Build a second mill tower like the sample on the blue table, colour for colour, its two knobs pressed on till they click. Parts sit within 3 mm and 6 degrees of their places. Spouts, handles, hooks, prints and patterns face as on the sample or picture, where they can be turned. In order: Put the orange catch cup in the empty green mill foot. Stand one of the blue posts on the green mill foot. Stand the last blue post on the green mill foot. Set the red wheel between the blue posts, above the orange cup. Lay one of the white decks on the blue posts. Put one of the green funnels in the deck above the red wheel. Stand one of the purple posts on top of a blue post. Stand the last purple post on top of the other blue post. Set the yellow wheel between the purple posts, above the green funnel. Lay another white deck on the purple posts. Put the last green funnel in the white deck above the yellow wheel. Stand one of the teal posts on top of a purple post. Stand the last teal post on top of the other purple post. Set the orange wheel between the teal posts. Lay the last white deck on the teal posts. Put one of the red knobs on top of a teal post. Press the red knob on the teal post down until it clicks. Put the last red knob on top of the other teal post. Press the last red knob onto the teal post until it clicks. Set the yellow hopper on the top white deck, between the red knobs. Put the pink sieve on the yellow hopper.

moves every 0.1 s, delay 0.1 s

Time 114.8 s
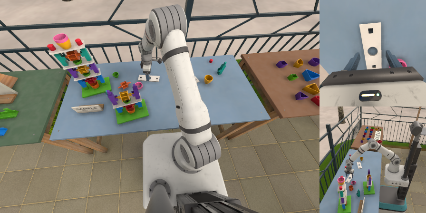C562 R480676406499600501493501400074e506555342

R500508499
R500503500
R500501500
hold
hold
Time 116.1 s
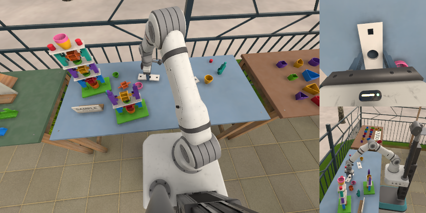C562 R480675406499600501493501400055e506556342

R492454483500495500500
R489454476499494500500
R486455471499493500500
R485457468500493500500
R484459466500493500500
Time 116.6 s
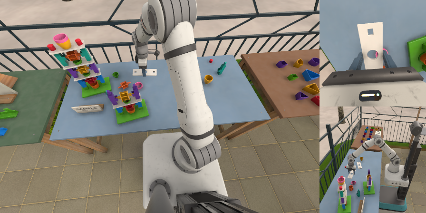C562 R474652395499600501503501400055e508541328

R484461465499493500500
R483462465499493500500
R483463464500493500500
R483463463500493500500
R483463463499493500500
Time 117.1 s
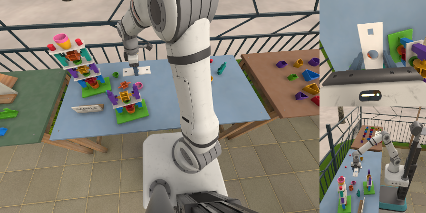C562 R466632376499600501516501401055e510529310

R482463463499493500500
R482464463500493500500
R482465462500493500500
R483468463499494500500
R484475467499496500500
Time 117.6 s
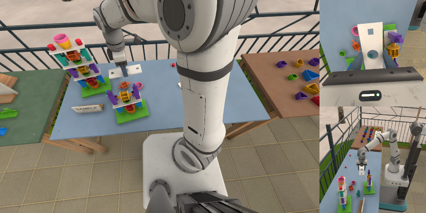C562 R457613356499600501528501404055e515521293

R487484473500497500500
R491496482
R496504490
R499505497
R500502499
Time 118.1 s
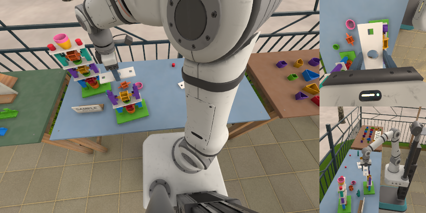C562 R452609346499600501532501405055e517519286

hold
hold
R502502494
R504506486
R507510478
R508513475
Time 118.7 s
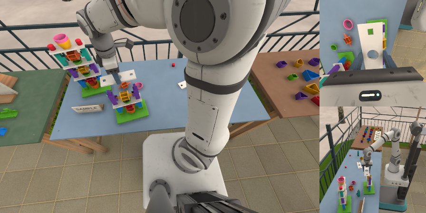C562 R453611342499600501532501405055e518519285

R506514481
R503514489
R501513496499501500500
R501511499
R500510501
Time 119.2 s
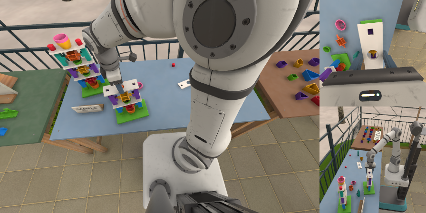C562 R455618335499600500531501405055e520518282

R500511500
R500511500
R500510500
hold
hold
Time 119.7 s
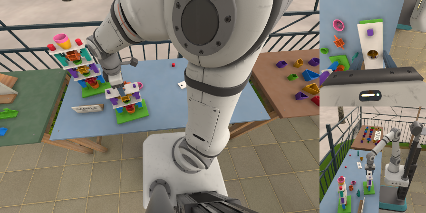C562 R455624335499600500531500405055e518519283

hold
R500500500
hold
R500500500500500500513
hold
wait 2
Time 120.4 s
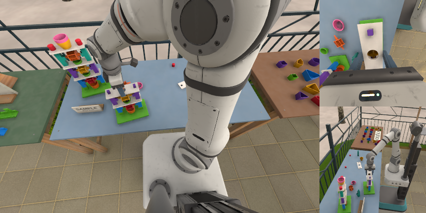C562 R455624335499600500531500405060e517519284

hold
hold
R500495500
R500488501
R497481506500499500496
R493478515500498500500
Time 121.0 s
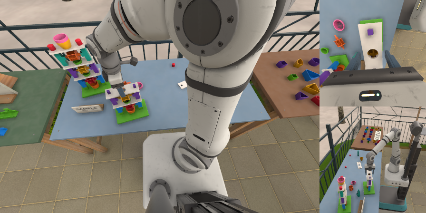C562 R455621336499600500531500405068e518518283

R486483527500497500500
R481494538500496500500
R477505545500495500500
R476512547500495500500
R477515546501494500500
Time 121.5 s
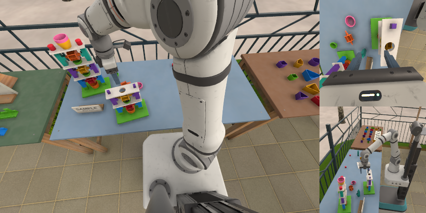C562 R447616351499600500536500407064e511522292

R477517546501494500500
R477519545500494500500
R477520545500495501500
R477520545501495501500
R478520545501494501500
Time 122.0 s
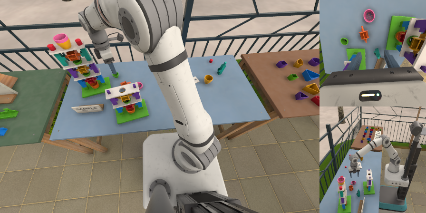C562 R435625374499600499546500411064e496535311

R478523544501494500500
R478526542501495500500
R479529540501495500500
R481532538500494501500
R483538534500494501500
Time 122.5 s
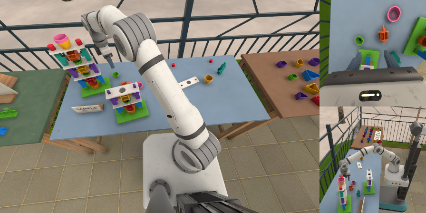C562 R424637397500600500554500416064e483557329

R486543528501495500500
R489544520501496500500
R493541512
R497534507
R499524503
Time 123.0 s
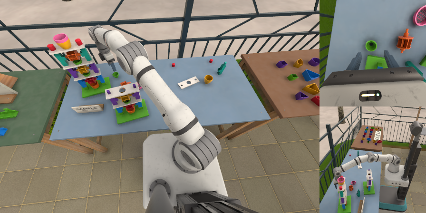C562 R417658410499600500561500421064e476582340

R499513501500499500500
hold
R500501499
hold
hold
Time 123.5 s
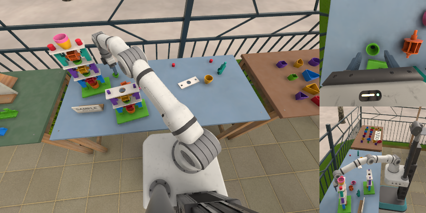C562 R416665411499600500562500421064e475586341

R500504500
R500510500501500500500
R500516500
R500519500
R500517500
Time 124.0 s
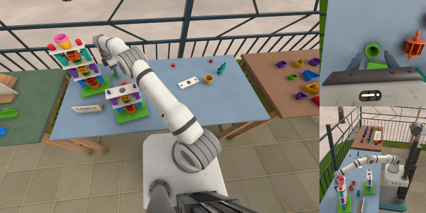C562 R417669411499600501562501421064e475587341

R500513500500500500475
R500507500
R500504500
hold
hold
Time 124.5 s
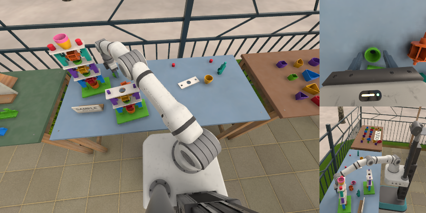C562 R417675411500600501562501421054e474591342

hold
hold
R500500500500500501492
hold
hold
hold
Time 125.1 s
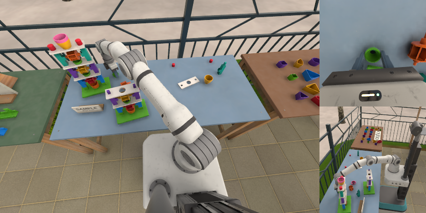C562 R416675411499600501562501421045e474590342

R500491500
R501481499
R505469495
R511462490
R517457484
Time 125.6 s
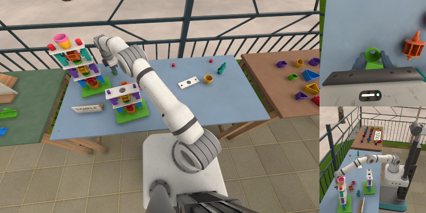C562 R418667409499600501562502421045e476585341

R523458477
R526461472500500499500
R528463469
R528466467
R528467465
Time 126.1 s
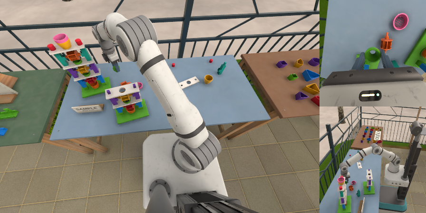C562 R430646396499600501562502421045e485557330

R526469463
R525469462
R523470461
R521470460
R518470458
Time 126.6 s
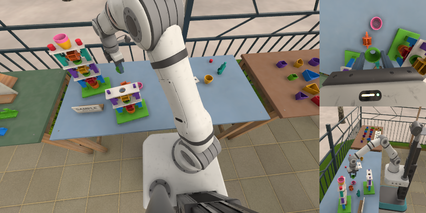C562 R444630377499600502562502421045e498535313

R516470456
R515471455
R513472455
R511473454
R509476454
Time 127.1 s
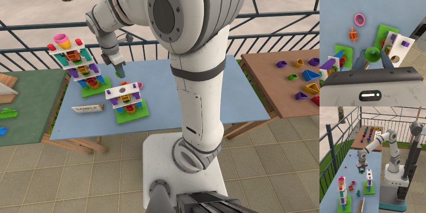C562 R452615354499600502562502421045e511522294

R507482458
R505489464
R503499476
R501505487
R500505495
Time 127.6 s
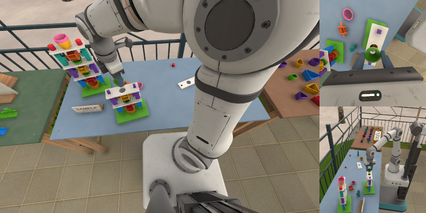C562 R455610336499600501562501421045e522517280

R500502499
hold
hold
hold
hold
R500507500
